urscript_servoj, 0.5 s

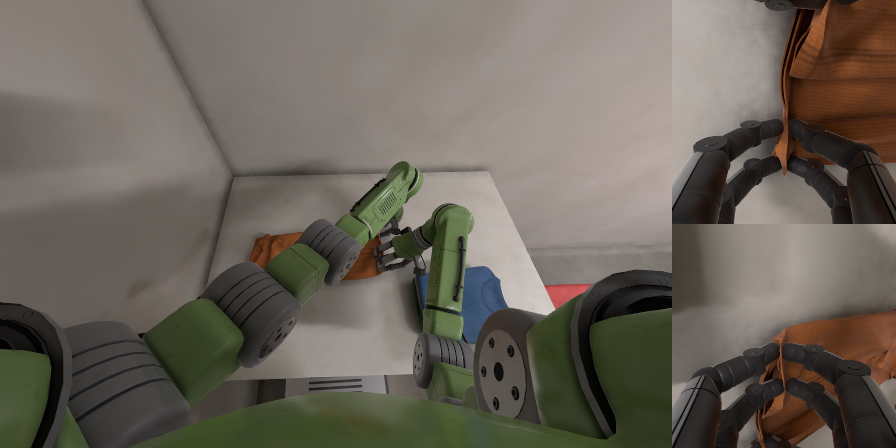R joints 17 -26 51 80 95 -150 -38, 393 -161 37, -4 54 -84, -6 84 54, 0, tips 18 -10 145, 18 5 143, -18 8 144, -18 -7 144. L joints -42 54 0 31 140 110 101, 522 -171 14, -1 12 -99, -7 99 12, 2, tips 18 10 144, 18 -8 143, -18 -8 143, -18 8 143. Torso joints 689. Base. Head -3 58. Camera 102 -6 741, 53 -3 -85, -5 -100 0
servoj([0.2939, -0.4479, 0.8877, 1.3887, 1.6660, -2.6227, -0.6607]) # right
rq_move(255) # right
set_thumb([0.018, -0.010, 0.145]) # right
set_index([0.018, 0.005, 0.143]) # right
set_middle([-0.018, 0.008, 0.144]) # right
set_ring([-0.018, -0.007, 0.144]) # right
servoj([-0.7334, 0.9462, -0.0001, 0.5380, 2.4379, 1.9112, 1.7658]) # left
rq_move(252) # left
set_thumb([0.018, 0.010, 0.144]) # left
set_index([0.018, -0.008, 0.143]) # left
set_middle([-0.018, -0.008, 0.143]) # left
set_ring([-0.018, 0.008, 0.143]) # left
set_torso([0.689])
set_base([0.000, 0.000, 0.0000])
set_head([-0.0515, 1.0110])

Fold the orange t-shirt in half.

servoj([0.2899, -0.4565, 0.8928, 1.3978, 1.6667, -2.6209, -0.6573]) # right
set_thumb([0.018, 0.010, 0.134]) # right
set_index([0.018, -0.020, 0.129]) # right
set_middle([-0.018, -0.019, 0.129]) # right
set_ring([-0.018, 0.018, 0.129]) # right
servoj([-0.7138, 0.7980, 0.1333, 0.6802, 2.3877, 2.0566, 1.6610]) # left
rq_move(255) # left
set_thumb([0.018, -0.008, 0.135]) # left
set_index([0.018, 0.016, 0.130]) # left
set_middle([-0.018, 0.017, 0.129]) # left
set_ring([-0.018, -0.017, 0.129]) # left
set_base([0.000, 0.000, 0.0001])
